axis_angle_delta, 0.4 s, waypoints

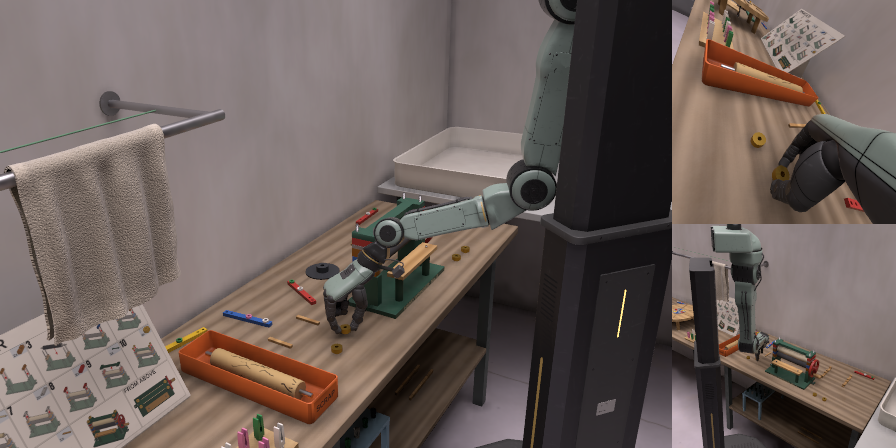R 230 447 29, 0 0 -100, 7 100 0, 9, tips 19 36 148, 21 75 150, 8 52 83, -13 48 74. Base. Camera -1041 852 866, 88 -27 -39, -31 -95 -3

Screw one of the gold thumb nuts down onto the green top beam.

position: 0.8 -0.4 10.3; rotation: 0.02 -0.01 1.00 11.6; gripper: 0.0; thumb: 0.1 1.4 -0.4; index: 0.2 -1.4 -0.4; middle: 0.0 0.0 -0.5; ring: 0.0 0.1 -0.4
base: 0.0 0.0 0.0
